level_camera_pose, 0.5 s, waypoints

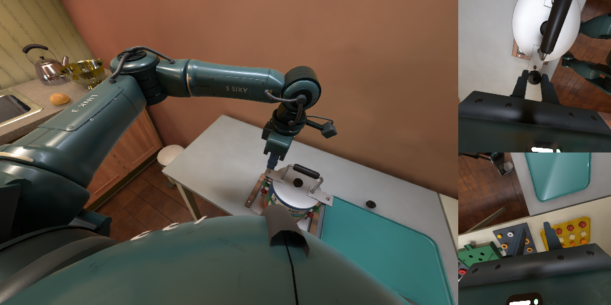R 548 325 -92, 0 100 1, 55 -1 84, 37. L 125 340 267, 0 100 0, -49 0 -87, 26. Base. Head 16 49. Camera 561, 0 75 66, 100 0 0
R637581227500600501555499584037 L531585317500600500451500413026 B500500500 E500500

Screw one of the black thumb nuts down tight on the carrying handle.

L531587316500600500453500412022
